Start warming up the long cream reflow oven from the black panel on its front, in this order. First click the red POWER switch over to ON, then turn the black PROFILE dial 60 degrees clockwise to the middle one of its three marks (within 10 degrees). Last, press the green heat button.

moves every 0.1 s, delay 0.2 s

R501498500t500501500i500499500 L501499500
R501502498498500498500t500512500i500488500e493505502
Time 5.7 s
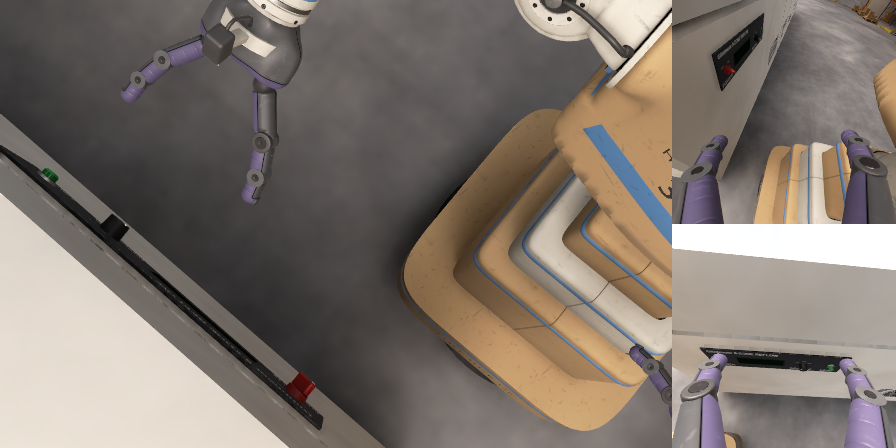C581 R466673299447559439423496563126t500426646i500574647e534603379 L570711234439559554548473583126t500575646i500426647e661681173

R502507495496501495500e485513508
R502513491493502491500t500511499i500489499e477522512
R502518488491503487500t500507499i500490499e470528512
R502521486490503486500t500506500i500489500
R504521485489503486500t500505500i500488500
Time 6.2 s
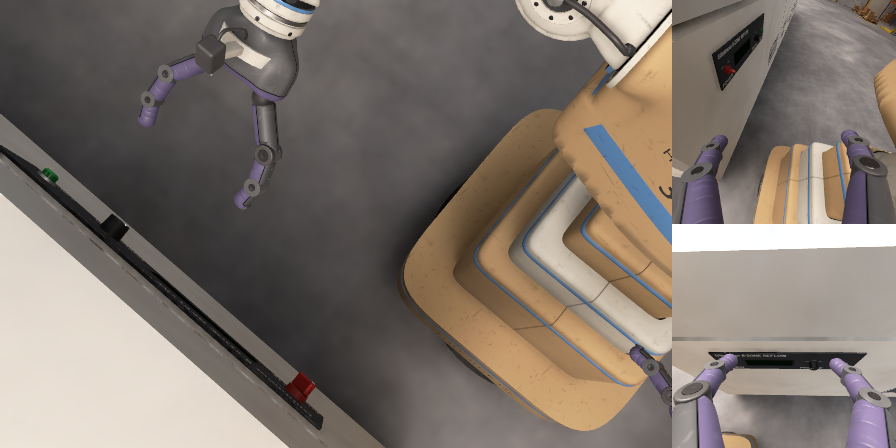C581 R466679295453559434425512565102t500440646i500559647e525612384 L571712234439559554548473583126t500575646i500426647e661681173

R505521485489504486500t500506500i500488500
R505521485490504485500t500507500i500488500
R506521485490504486500t500508500i500488500
R507522485489505486500t500508500i500488500
R507521485489506486500t500508500i500488500
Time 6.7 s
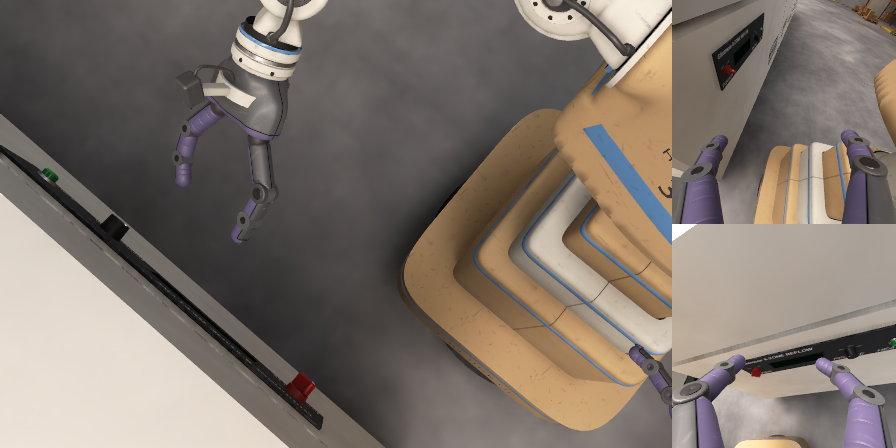C581 R468692286464557426438545564075t500450646i500541647e512625384 L570712234439559554548473583126t500575646i500426647e661681173

R508520486490506486500t500508500i500488500
R509520486490506487500t500508500i500488500e482523494
R509520486490506487500t500511500i500495500e482524492
R509520487490506487500t500512500i500495500
R510520487490506487500t500512500
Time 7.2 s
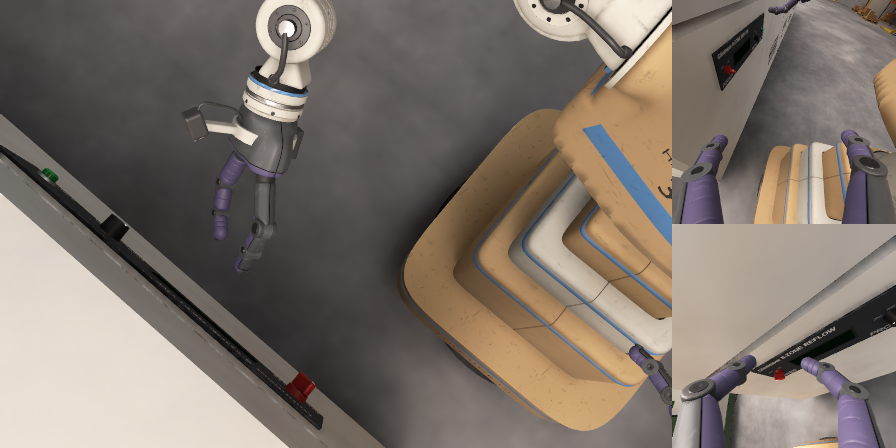C581 R472704277470550419461571558046t500463646i500525647e501638381 L570712234439559554548473583126t500575646i500426647e661681173

R511520488490507486500t500501500
R511519488490508487500t500506498i500488496
R512518487490508487500t500505500i500499500
R513518488490507487500t500508499i500492498
R512518488490508487500t500512497i500487495
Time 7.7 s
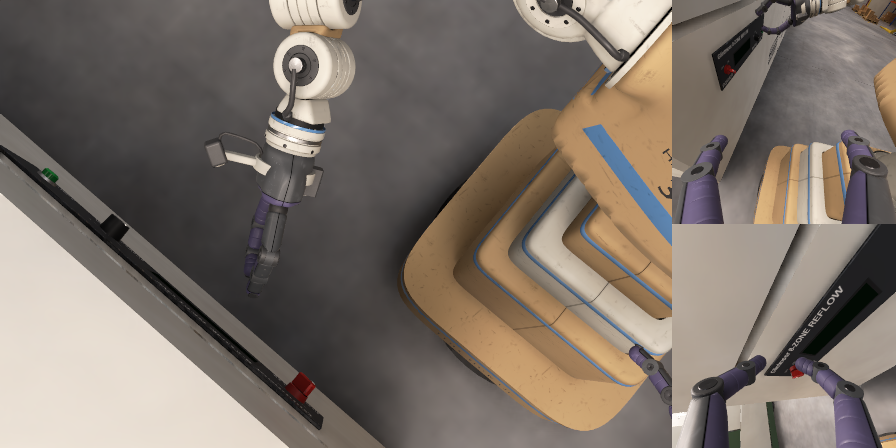C581 R478717269470541414492589545026t500476645i500518645e495655377 L570712234439559554548473583126t500575646i500426647e661681173

R512518489490508487500t500500501i500504501
R513517489490508487500
R513516489490509488500
R514516489490509487500
R513515490491509488500
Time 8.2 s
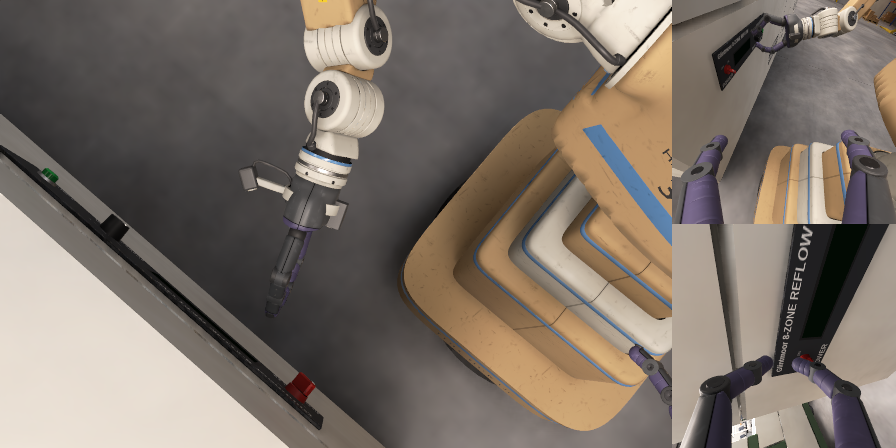C581 R484726263466533412518594528026t500478646i500520646e493674371 L570712234439559554548473583126t500575646i500426647e661681173

R514515490491509488500
R514515490491509487500
R514515489491509488500
R514515489491510488500
R514514490491511488500
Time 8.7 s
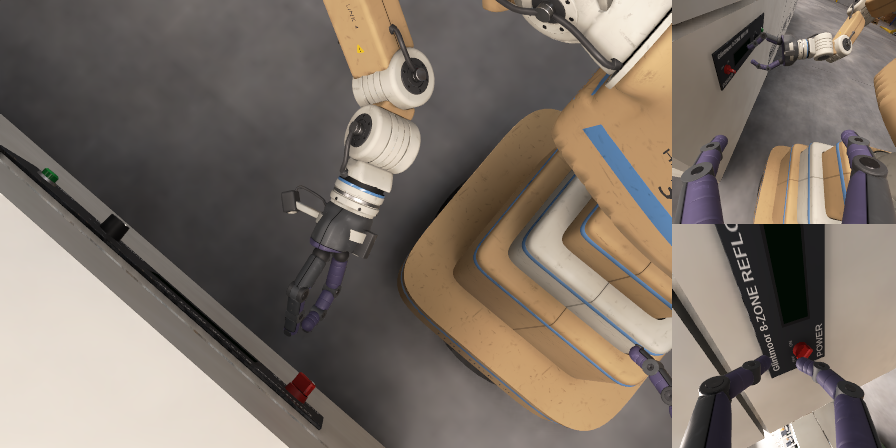C581 R490735258459526413543590507028t500477646i500522646e499694364 L570712234439559554548473583126t500575646i500426647e661681173

R514513491491511488500
R513511492492509489500
R510508494494507492500
R506504496497504495500
R502501499499502498500
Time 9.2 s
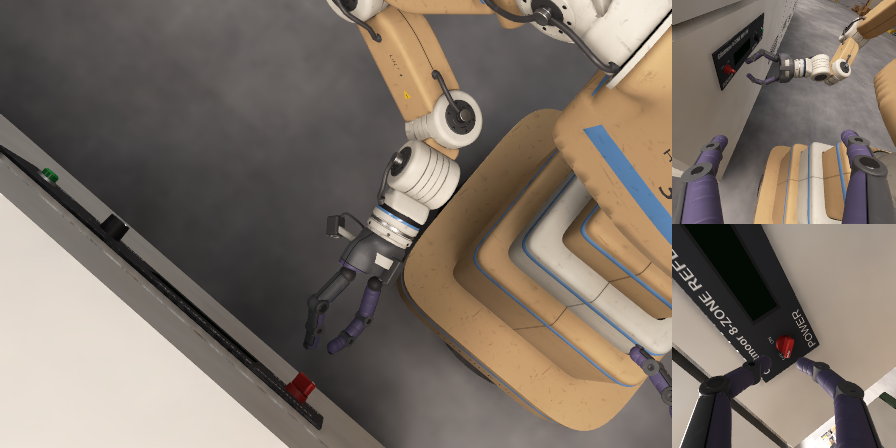C581 R496742253449523417560578485028t500477646i500522646e510710357 L571712234439559554548473583126t500575646i500426647e661681173

R501499500
hold
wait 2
R501498501
R501497501
hold
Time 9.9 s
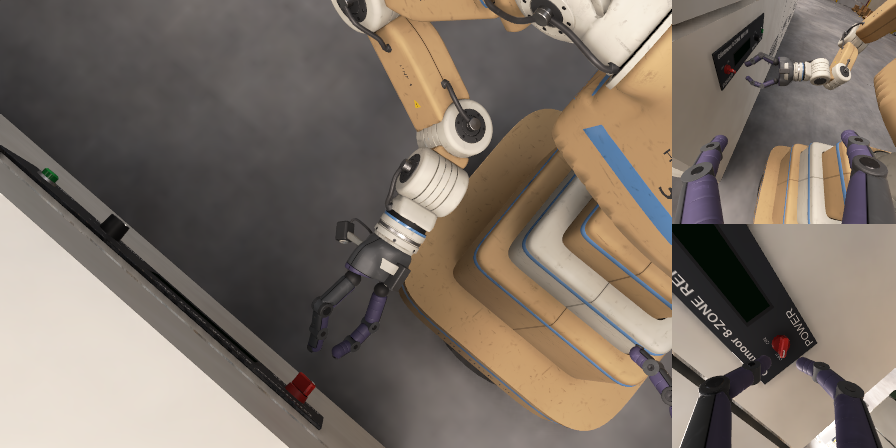C581 R497742252448523418561577483028t500477646i500522646e511711356 L571712234439559554548473583126t500575646i500426647e661681173

hold
R500499499t500502499i500499500
R495501493t500506499i500496500
R490503485t500505500
R488504482t500504500i500496500
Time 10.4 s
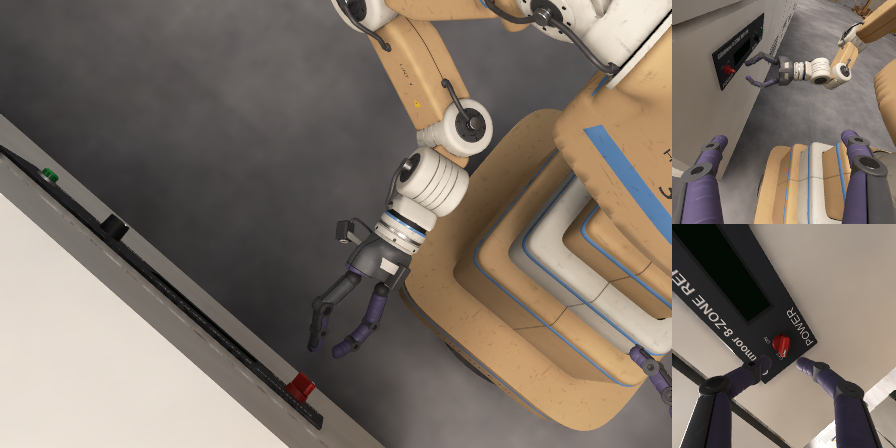C581 R497742252448523418561577483027t500478646i500521646e511711355 L571712234439559554548473583126t500575646i500426647e661681173

R489504482t500504500i500496500
R491502486t500505500i500496500
R494501491i500496500
R498500496t500504500i500496500
Rt500505500i500501500
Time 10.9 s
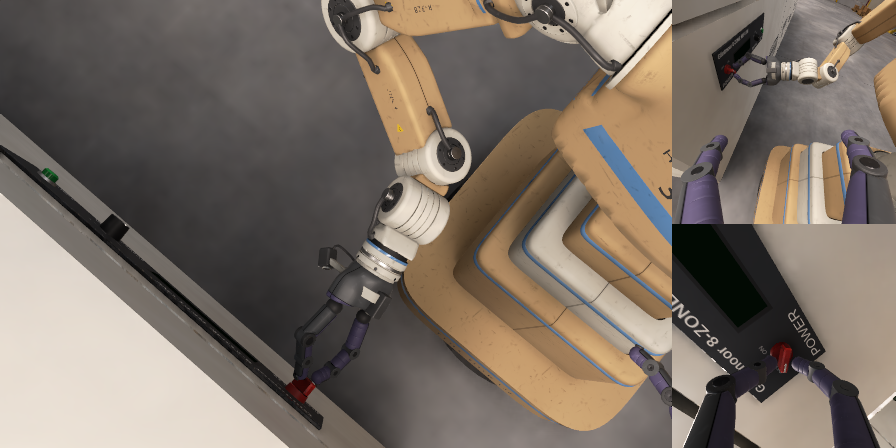C581 R491745243448523418561577483013t500486646i500516646e509713349 L571712234439559554548473583126t500575646i500426647e661681173

hold
R500499501499500499500t500503499i500494498
R501499500496502494500t500511494i500480492e498500497
R501499500493505488500t500515492i500474488
R501498500488508479500t500515492
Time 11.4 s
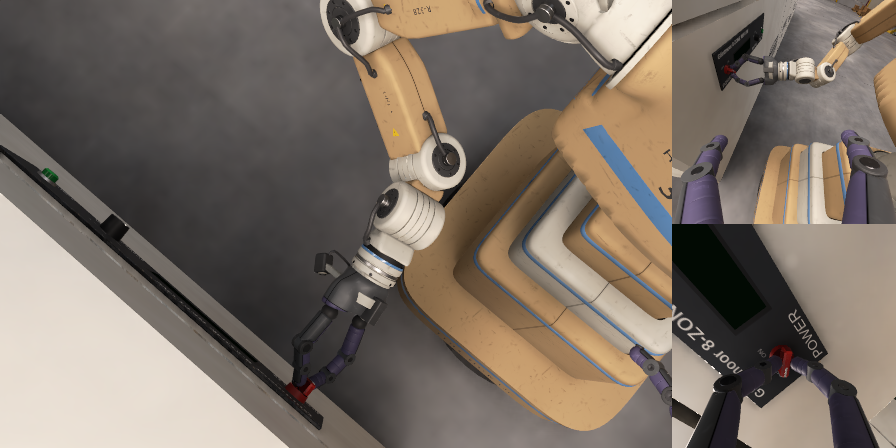C581 R490745242448523418564574480006t500490646i500513646e509713349 L571712234439559554548473583126t500575646i500426647e661681173

R502498501484510471500t500515492
R502498500480513466500t500516492i500476488
R502498500478515463500t500518491i500473486
R502498500476516462500t500520489i500470483
R502497500475516462500t500521488i500469482e509506498
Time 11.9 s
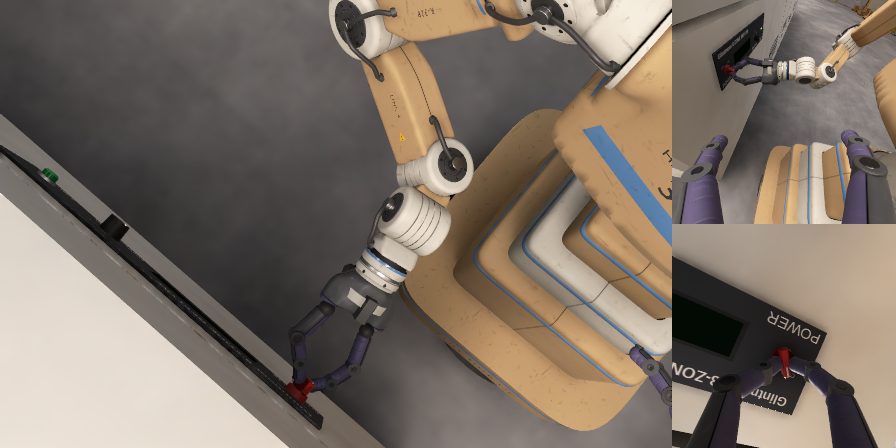C581 R490745242445527421583521448004t500491645i500512646e513715349 L571712234439559554548473583126t500575646i500426647e661681173

R501497500475517462500
R501497500475516464500i500470483
R501497501477515468500i500471484
R501497501481513474500
R501497501485511479500
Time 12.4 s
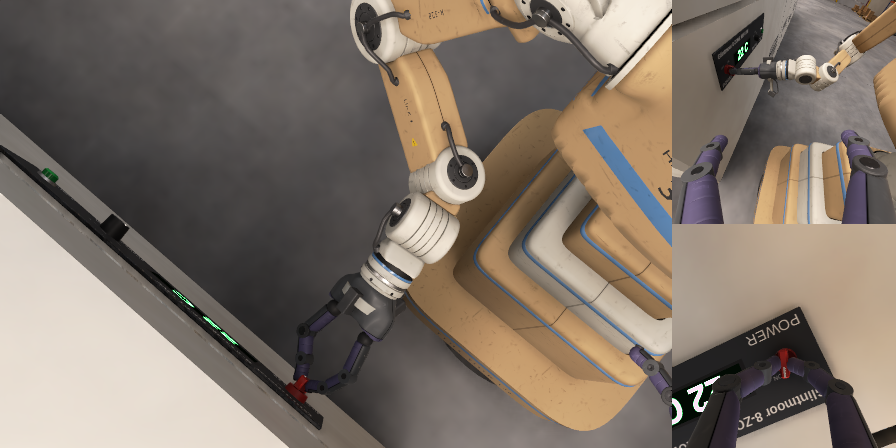C581 R490745242442531425552444436004t500489646i500510644e519719349 L571712234439559554548473583126t500575646i500426647e661681173

R501498501489508485500i500473486
R501498501495504492500
hold
R500498502500500500500
Ri500475487
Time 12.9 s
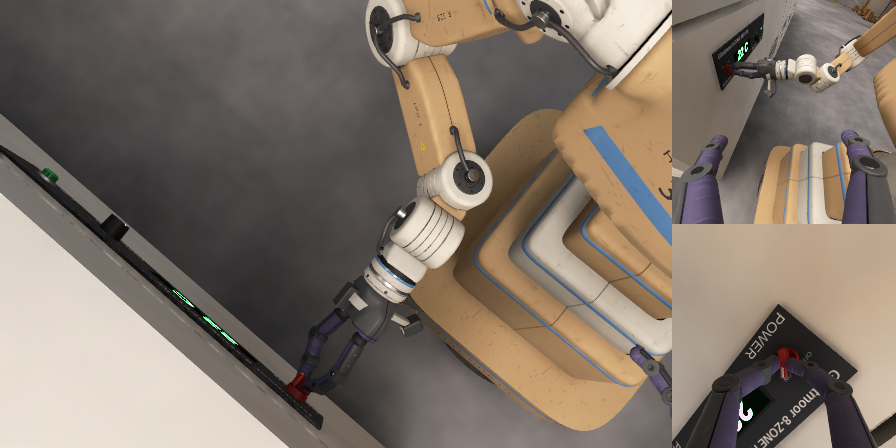C581 R490745242441532426530424442004t500488646i500509644e522721348 L571712234439559554548473583126t500575646i500426647e661681173

hold
Rt500518491i500480491
R502498503t500506497i500493497
R504498507t500499500i500501500
R506498515503500503500t500497500i500503500e499498507
R505498523507498507500t500495500i500504500e498495513
R495498532513496513500t500483500i500518501e492489521
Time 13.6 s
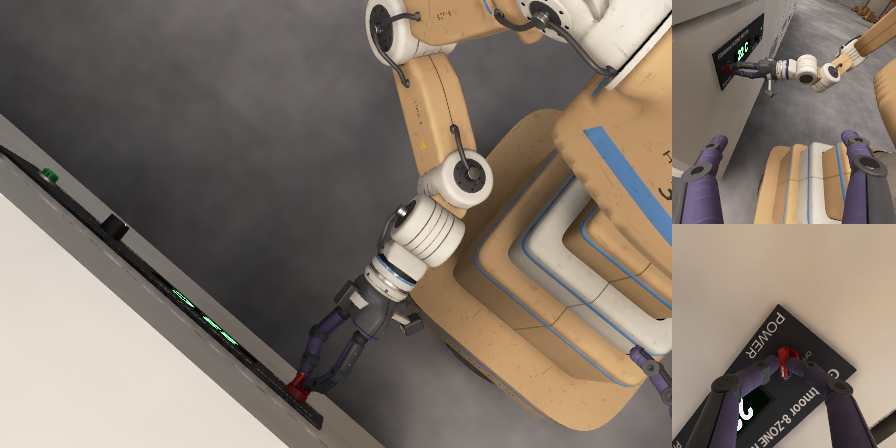C581 R491745244440532427530424442007t500487646i500511645e522720350 L571712234439558554548473583126t500575646i500426647e661681173

R484497539518495519500t500482500i500519502e485482527
R474496540520494521500i500516501e478474527
R467496539520494520500i500508501
R463496537520495519500
R460495536520495519500
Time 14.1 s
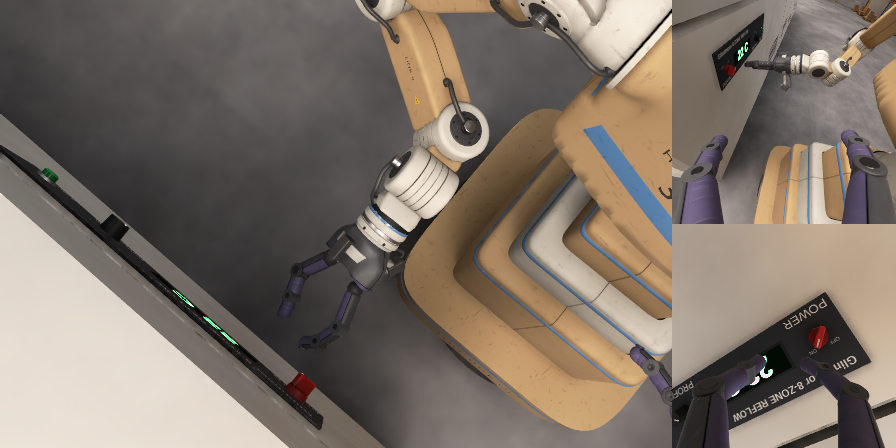C581 R483744263436535431554457428045t500468647i500529646e512708365 L571711234439558554548473583126t500575646i500426647e661681173

R459495534519494517500i500501500
R457496534519494517500
R457496532518495516500
R456496530518495515500
R455496529518495514500
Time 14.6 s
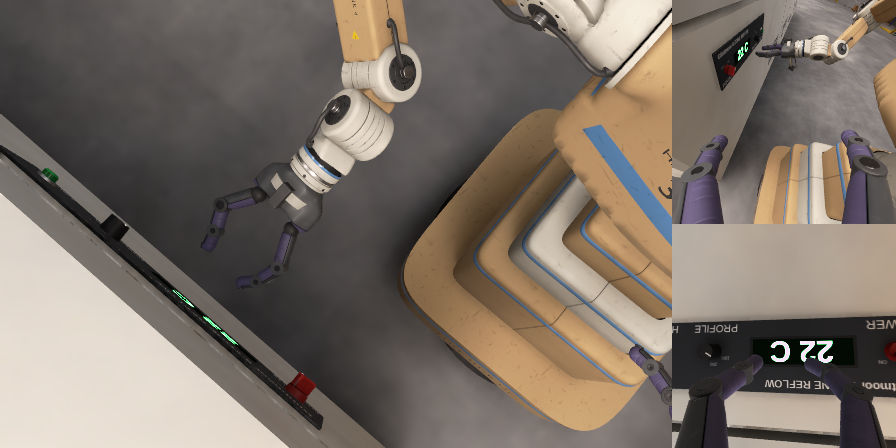C581 R460742282432536437569505428048t500467647i500532647e500686374 L570712234439559554548473583126t500575646i500426647e661681173

R456496527517495513500
R465496520513497510500
R477497513508498506500
R489498507504499503500
hold
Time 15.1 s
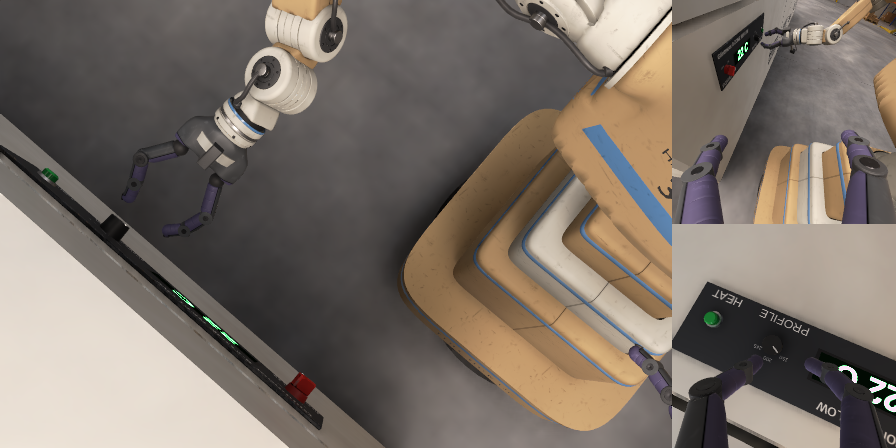C581 R438741295428538441570540441048t500467647i500532647e496674375 L570712234439559554548473583126t500575646i500426647e661681173

R501498500
hold
R501499499t500506500i500495500
R497501495
R492504490t500506500i500495500
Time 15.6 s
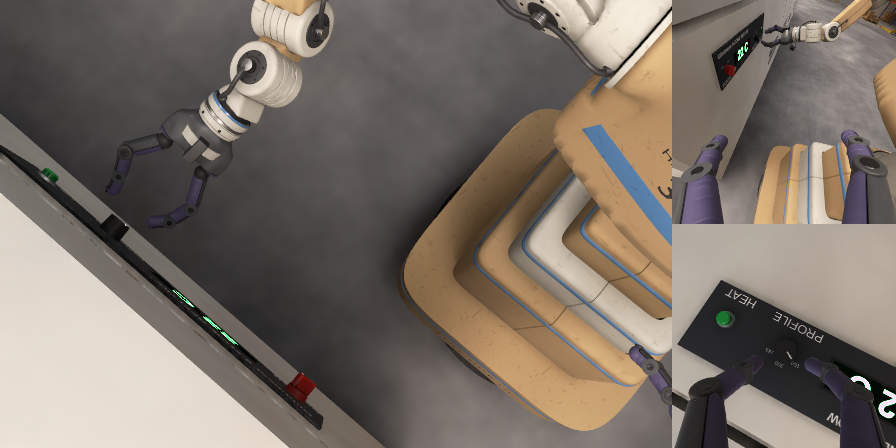C581 R436741296428538442569543442046t500468647i500531647e496674375 L570712234439559554548473583126t500575646i500426647e661681173

R490505488t500506500i500495500
R490504490t500506500i500495500
R492502493t500506500i500495500
R495501495t500506500i500495500
R498500497501500500500t500501499i500495500
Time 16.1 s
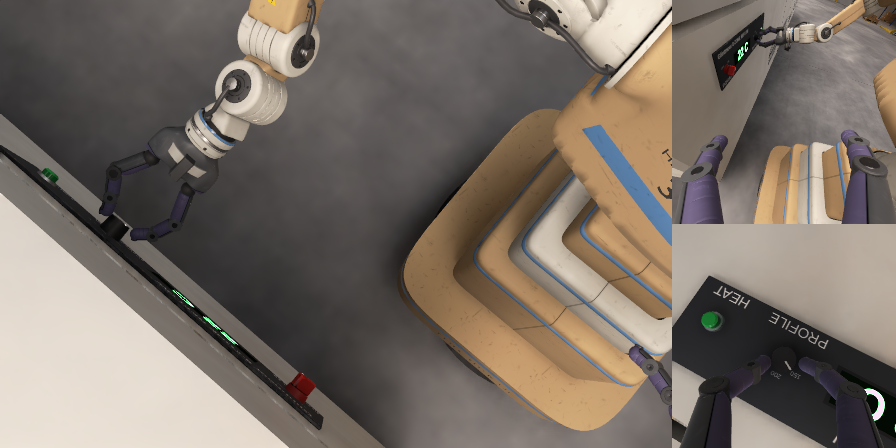C581 R430744291428538442569543442029t500478647i500523647e496681372 L570712234439559554548473583126t500575646i500426647e661681173

R501499499t500506498i500494498
Rt500515494i500481493
R501499500499500498500t500524490i500471486
R501498500493500491500t500526488i500467484
R501498501485500483500
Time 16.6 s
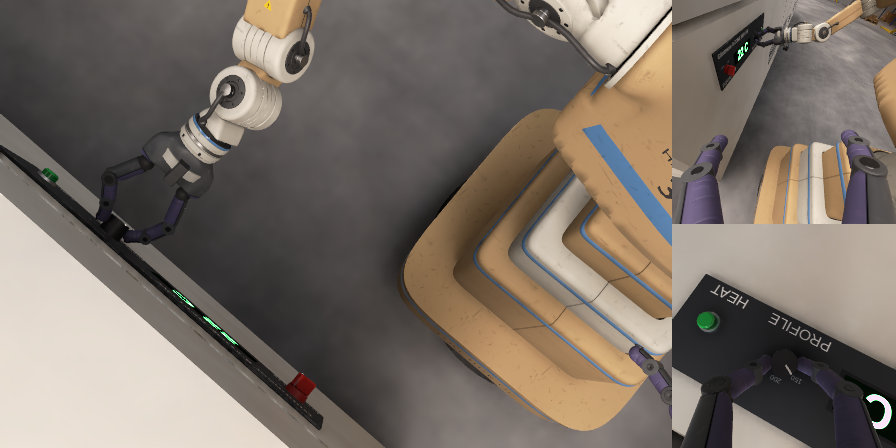C581 R429745290428539442570542442024t500480646i500520646e496681371 L570712234439559554548473583126t500575646i500426647e661681173

R500498501476500472500
R499498502470500464500
R499499502468500461500
R500499501470500464500
R501499501476500471500
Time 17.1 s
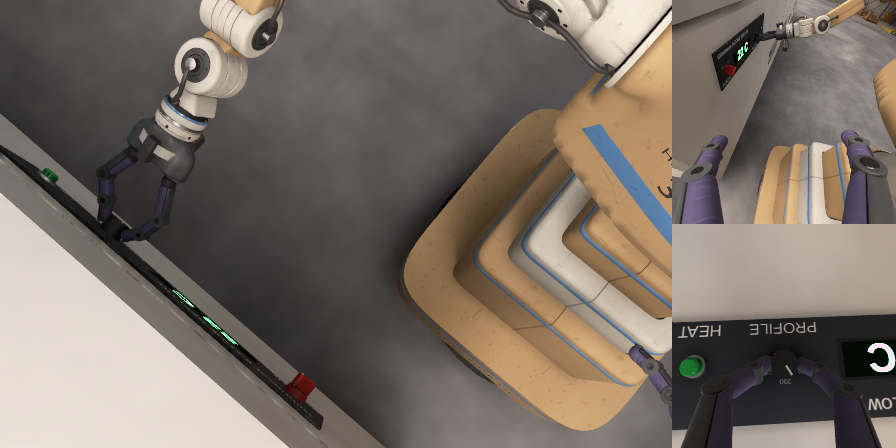C581 R429745291453540421572466440023t500480646i500520646e495678372 L570712234439559554548473583126t500575646i500426647e661681173

R501499500483500480500
R502498500491500490500
R503498499497500497500
hold
hold
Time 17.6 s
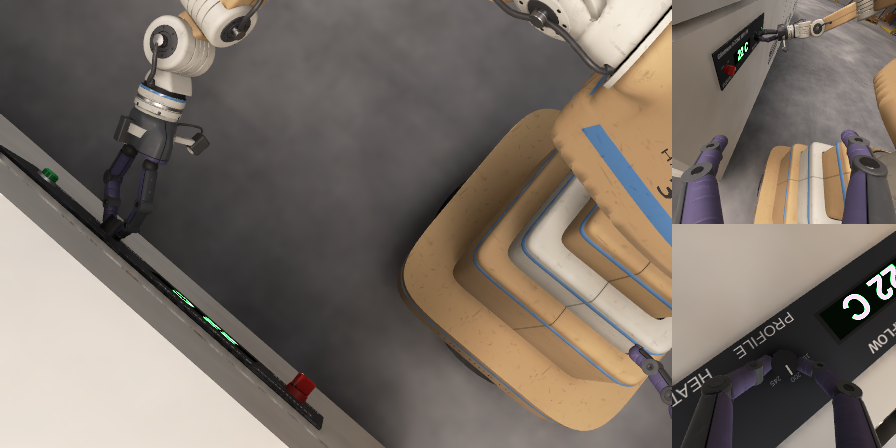C581 R429745291462533413559437450023t500480646i500520646e496684370 L570712234439559554548473583126t500575646i500426647e661681173

R504498501t500513496i500483494
R506498504t500500499i500499500
R510498513503499503500t500498500i500502500
R513497523508498505500t500496500i500504500
R505496527513496509500t500491500i500509500
R496496526517494513500i500508500
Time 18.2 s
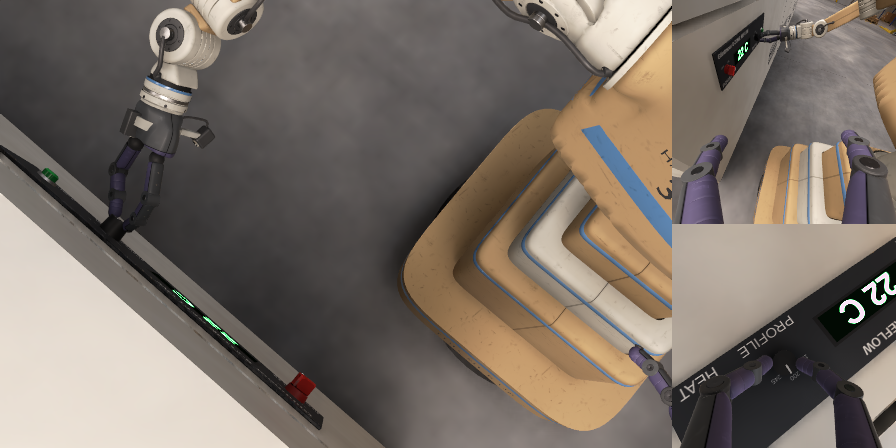C581 R432745298463538415563444447029t500477646i500523646e497679374 L571711234439559554548473583126t500575646i500426647e661681173

R489497522519494514500
R484496517519494514500
R480496513520494514500
R478496508519495513500
R478497500516496511500
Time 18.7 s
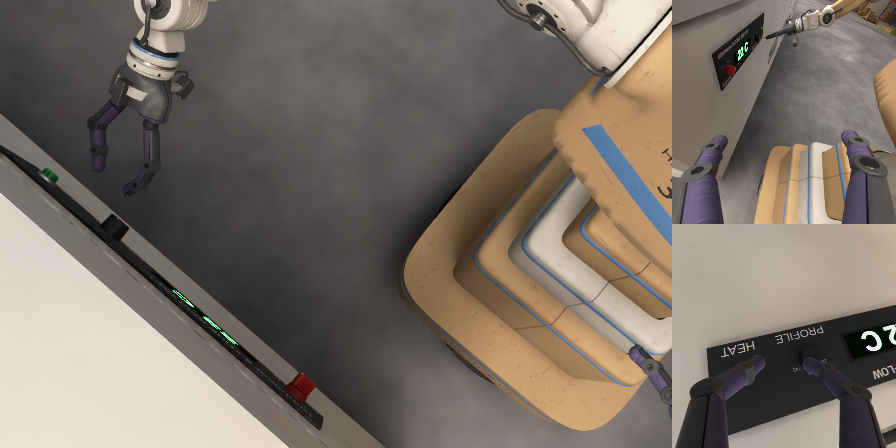C581 R425745307460554426579479442043t500470646i500530646e494668374 L570712234439559554548473583126t500575646i500426647e661681173

R480497494512497508500
R487497492507498505500
R495497493
R497498495
R498498495
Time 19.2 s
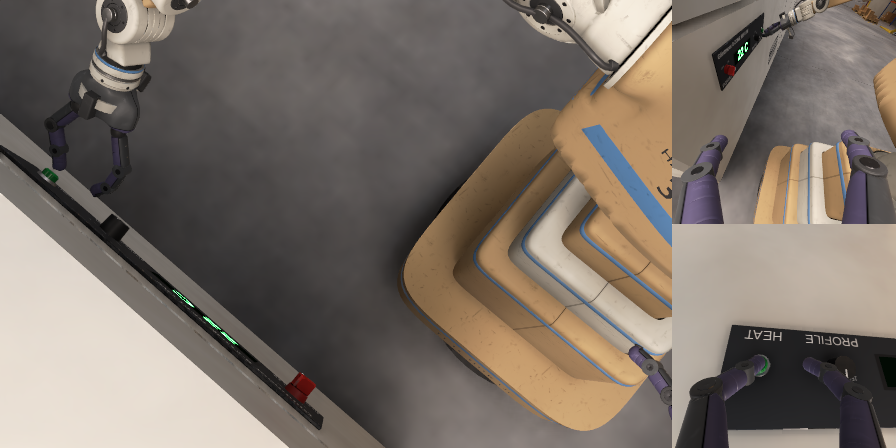C581 R415745306456562435583500444043t500470646i500530646e492671371 L570712234439559554548473583126t500575646i500426647e661681173

hold
Rt500499501
Rt500498501
hold
R502498500t500491501i500506500
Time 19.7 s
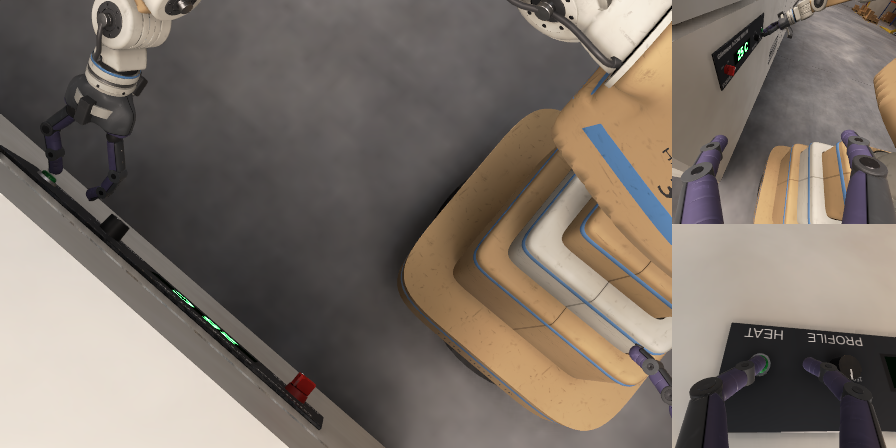C581 R415745305456562435583500444043t500471646i500530646e492672370 L570712234439559554548473583126t500575646i500426647e661681173

R507498509501498499500t500477500i500518500
R514497521503498497500t500463498i500529500
R518496534505497495500t500456495i500536500
R518495541507496493500t500473499i500529500
R513495538507496494500t500492501
